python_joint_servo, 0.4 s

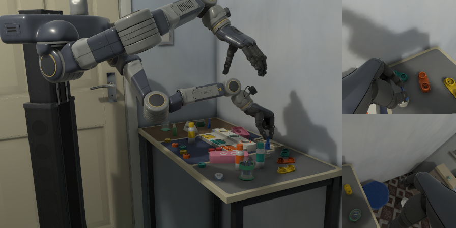R joints 16 107 -77 77 -114 94 -103, 586 -41 368, 5 7 -100, 95 -30 2, 96, tips 15 -12 123, 21 106 124, 4 106 125, -13 107 122, -28 104 102. L joints -33 53 69 74 147 57 -170, 662 232 87, 23 -29 -93, -79 -61 -1, 2, tips 17 -32 124, 17 -54 126, 6 -44 65, -10 -42 58, -22 -41 52. Torso joints 571. Base. Camera 662 -1127 495, -26 94 -23, 96 26 -4
right.servo_j([0.273, 1.862, -1.346, 1.335, -1.986, 1.642, -1.797])
right.gripper.move(0.096)
right.move_thumb(0.015, -0.012, 0.123)
right.move_index(0.021, 0.106, 0.124)
right.move_middle(0.004, 0.106, 0.125)
right.move_ring(-0.013, 0.107, 0.122)
right.move_little(-0.028, 0.104, 0.102)
left.servo_j([-0.578, 0.929, 1.198, 1.297, 2.568, 0.992, -2.974])
left.gripper.move(0.002)
left.move_thumb(0.017, -0.032, 0.124)
left.move_index(0.017, -0.054, 0.126)
left.move_middle(0.006, -0.044, 0.065)
left.move_ring(-0.010, -0.042, 0.058)
left.move_little(-0.022, -0.041, 0.052)
torso.move(0.571)
base.move(0.000, 0.000, 0.000)

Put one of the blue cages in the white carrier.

left.servo_j([-0.574, 0.903, 1.206, 1.273, 2.587, 0.956, -2.969])
left.gripper.move(0.000)
left.move_thumb(0.018, -0.041, 0.122)
left.move_index(0.018, -0.045, 0.123)
left.move_ring(-0.011, -0.042, 0.058)
left.move_little(-0.021, -0.041, 0.052)
